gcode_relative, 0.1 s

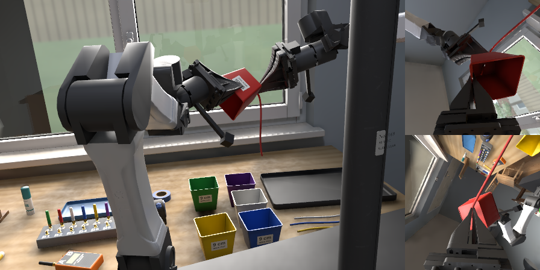R 404 -73 385, 24 93 -27, -91 12 -39, 2. L 350 11 410, 43 -87 21, 68 17 -71, 0. Camera -397 323 547, 92 -27 -29, -30 -95 -7

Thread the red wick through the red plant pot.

T1 G91 G1 X0.7 Y2.5 Z1.6 A0.6 B-0.4 C0.1 S41.3
T2 G91 G1 X0.0 Y0.0 Z0.0 A0.0 B0.0 C0.0 S0.0
